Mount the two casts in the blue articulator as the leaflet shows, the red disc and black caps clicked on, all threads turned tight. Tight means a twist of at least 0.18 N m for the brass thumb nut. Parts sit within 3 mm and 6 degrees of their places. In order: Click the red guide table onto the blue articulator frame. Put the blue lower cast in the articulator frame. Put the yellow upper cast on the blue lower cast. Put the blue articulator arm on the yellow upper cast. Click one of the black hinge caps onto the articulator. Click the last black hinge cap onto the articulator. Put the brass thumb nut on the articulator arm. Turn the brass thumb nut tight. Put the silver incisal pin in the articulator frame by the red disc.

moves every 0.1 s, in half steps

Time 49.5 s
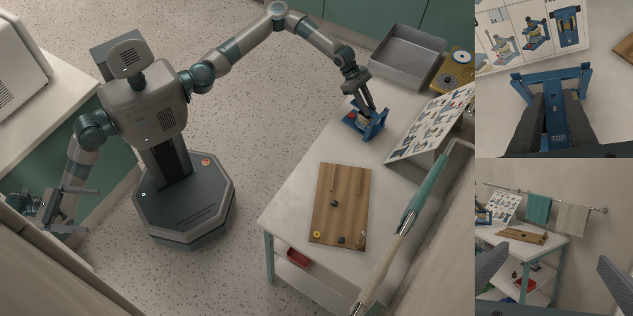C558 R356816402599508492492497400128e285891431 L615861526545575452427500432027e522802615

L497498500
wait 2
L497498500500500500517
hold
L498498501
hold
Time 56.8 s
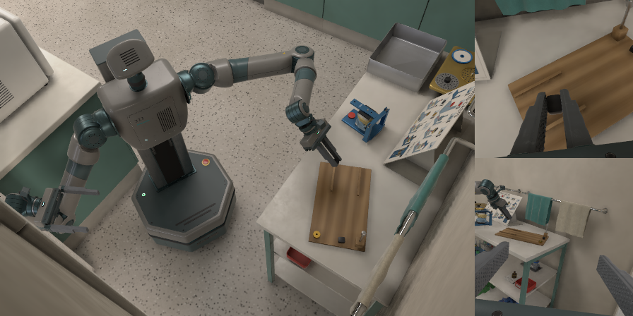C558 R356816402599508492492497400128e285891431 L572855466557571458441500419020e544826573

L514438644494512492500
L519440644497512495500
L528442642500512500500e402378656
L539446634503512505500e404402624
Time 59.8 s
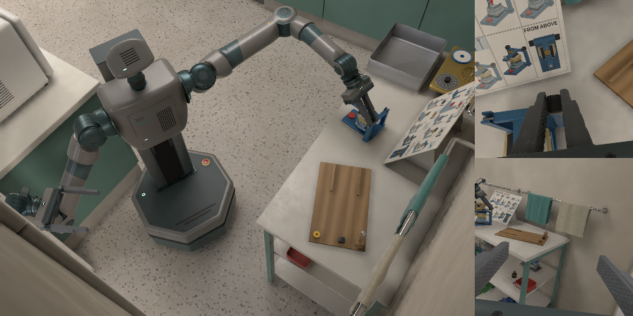C558 R356816402599508492492497400128e285891431 L613855508545575452427500432020e529802606

L498510501
L498508501
L498508501
L498510501
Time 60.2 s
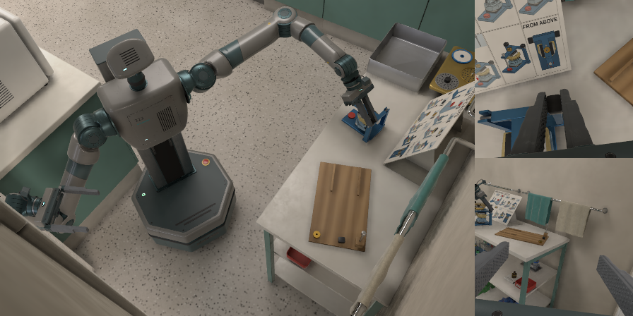C558 R356816402599508492492497400128e285891431 L613857508544576452427500432020e529803606

L498514501
L498518501
L497520502
L497522502
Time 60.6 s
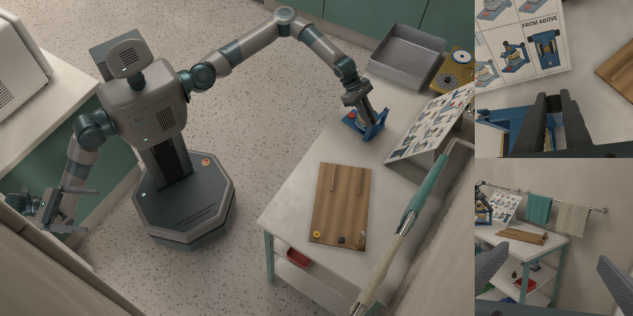C558 R356816402599508492492497400128e285891431 L613858508545575452427500432020e529803606

L498518501
L498506501
L498496501
L498492501
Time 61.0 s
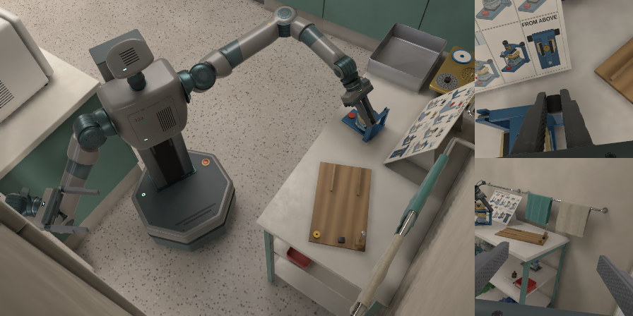C558 R356816402599508492492497400128e285891431 L613858508544576452427500432020e529803606

L498492501500500500500
hold
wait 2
L497496500
L497498500500500500517
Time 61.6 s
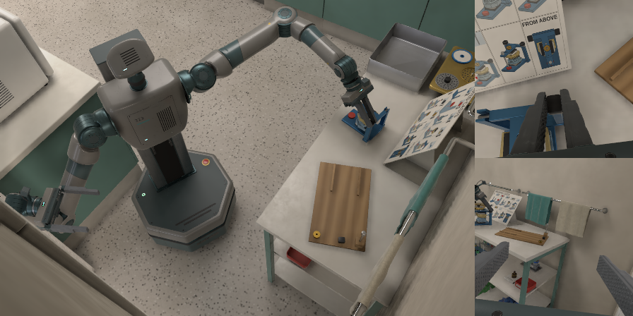C558 R356815402599508492492497400128e285891431 L613858508544576452427500432020e529803606

hold
hold
hold
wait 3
L497480502
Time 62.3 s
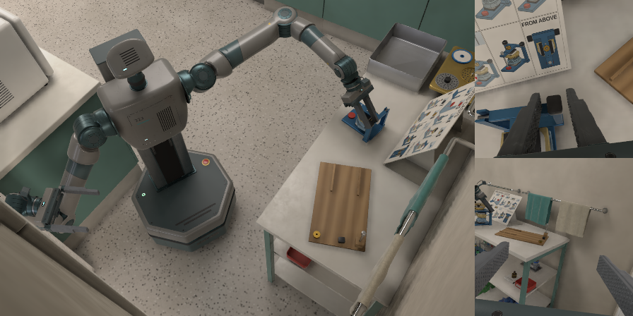C558 R356816402599508492492497400128e285891431 L613858508544576452427500432037e529803606

L498460501
L501432494499498498500
L506418484500496500500e517522478
L513418466500494500500
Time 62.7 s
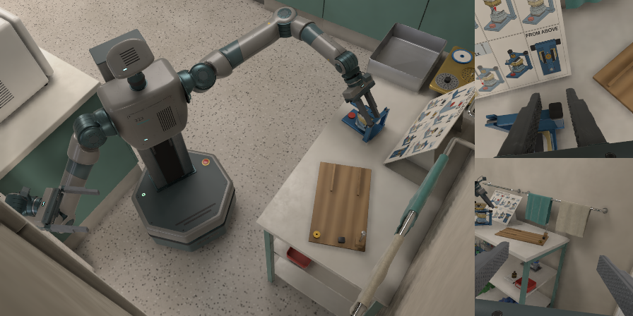C558 R356816402599508492492497400128e285891431 L613849507545576453427500431037e530803605

L518430450501492502500
L529450428503490500500
L536468406503488500508
L541492382503486500500e561578348
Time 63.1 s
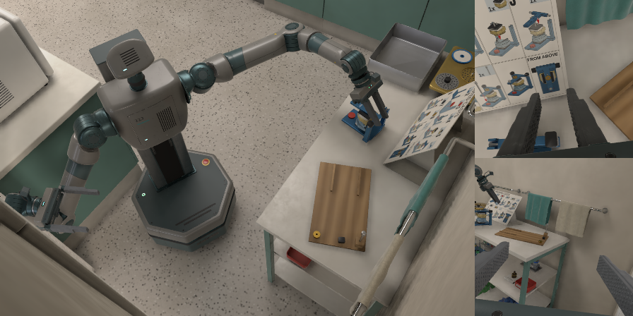C558 R356815402599508492492497400128e285891430 L618839496546577456431500428045e539814590

L541510365501482502512
L538524353504480502500
L529530347504478502500
L516532346504476502500
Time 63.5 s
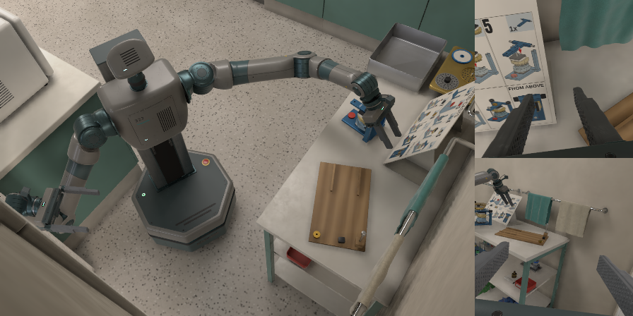C558 R356816402599508492492497400128e285891431 L625843472548579462439499421057e547825560

L502528347504474502500
L479520350504474502500
L457514354504474502500
L433506361502474499500
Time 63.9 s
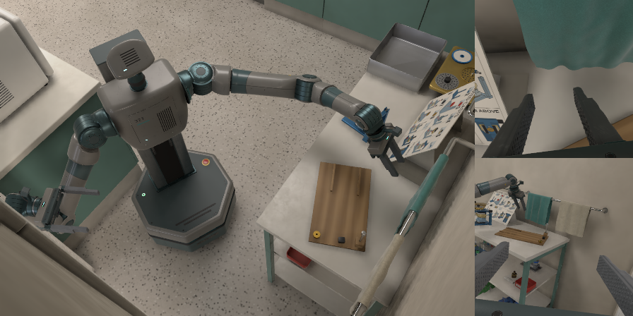C558 R356816402599508492492497400128e285891431 L624848446551581471451499413057e547826531

L413502371500472497500
L397502382499472496500
L385504393499474496500
L378514400499474496500e464504405
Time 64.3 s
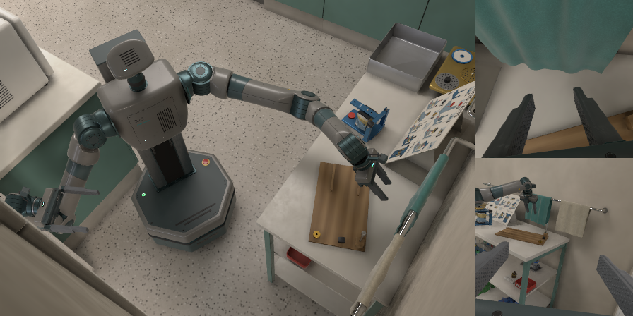C558 R356816402599508492492497400128e285891431 L608849424556580480466500406057e542827511

L374522406499476496500e465492412
L373532411499476496500e466474421
L373540418499478498500e462478419
L379554426499480498500e459488421
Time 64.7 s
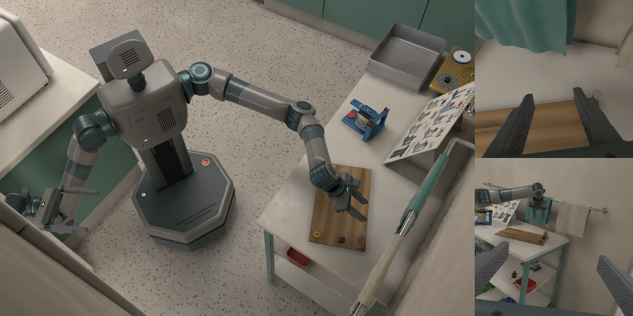C558 R356816402599508492492497400128e285891431 L586854408561579488480500402057e537824497

L388564432500484500500e456496424
L410566446500488500500e462498439
L435564463498492501500
L462554481498494501500
